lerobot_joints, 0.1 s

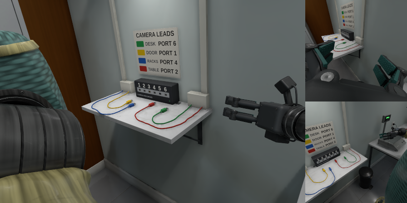R joints 155 117 36 134 -59 -45 156, 542 -334 163, 53 82 -21, 77 -57 -29, 112. Torso joints 560. Camera 41 -528 400, 62 69 -36, 71 -69 -11
{"j1.pos": 154.6, "j2.pos": 117.1, "j3.pos": 36.1, "j4.pos": 133.7, "j5.pos": -59.3, "j6.pos": -44.9, "j7.pos": 156.3, "grip.pos": 100, "t1.pos": 560.1}

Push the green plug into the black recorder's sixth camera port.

{"j1.pos": 157.5, "j2.pos": 109.3, "j3.pos": 28.7, "j4.pos": 135.4, "j5.pos": -63.7, "j6.pos": -34.6, "j7.pos": 162.2, "grip.pos": 100, "t1.pos": 560.9}
